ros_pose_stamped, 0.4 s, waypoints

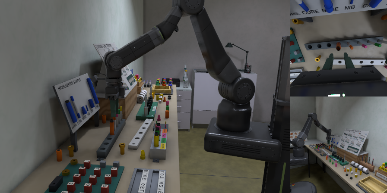R 534 259 130, 0 0 -100, 25 -97 0, 33. Base. Camera 54 1136 437, 35 -91 -23, -93 -36 0
pose: {position: {x: 0.5344, y: 0.2587, z: 0.1300}, orientation: {x: 0.992, y: 0.124, z: -0.001, w: 0.001}}
gripper: {position: 0.0334}
base: {forward: 0.0000, left: 0.0000, turn_left: 0.000}

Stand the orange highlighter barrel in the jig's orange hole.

pose: {position: {x: 0.5494, y: 0.2612, z: 0.1276}, orientation: {x: 0.992, y: 0.124, z: 0.002, w: 0.000}}
base: {forward: -0.0001, left: 0.0002, turn_left: 0.000}
